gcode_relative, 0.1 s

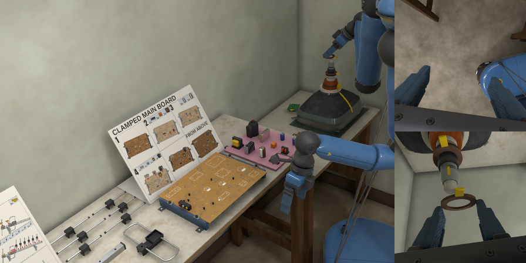R 223 -630 357, 61 -24 -76, 37 93 0, 51. L 362 302 226, 19 5 -98, -46 -88 -14, 94. Base. Camera 321 1402 1174, 25 -82 -51, -97 -21 -12

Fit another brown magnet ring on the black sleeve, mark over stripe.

T1 G91 G1 X-4.6 Y-1.2 Z-1.4 A0.0 B-0.1 C2.4 S41.7
